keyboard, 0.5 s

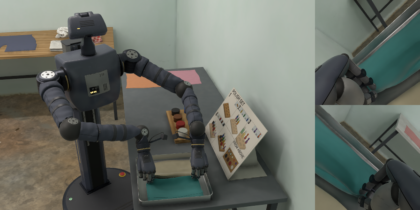R -43 1033 1090, 1 100 -5, 23 -5 -97, 0, tips 16 29 123, 21 43 123, 5 41 122, -10 43 56, -22 42 51. L 158 1032 1112, 1 100 -5, 1 5 100, 0, tips 16 -29 123, 22 -43 123, 5 -39 121, -10 -43 56, -22 -42 51. Base. Camera 1070, -1 50 86, 100 1 0

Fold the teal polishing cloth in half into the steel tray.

R> a1 f1 w3 i1 L> a1 f1 w3 i1
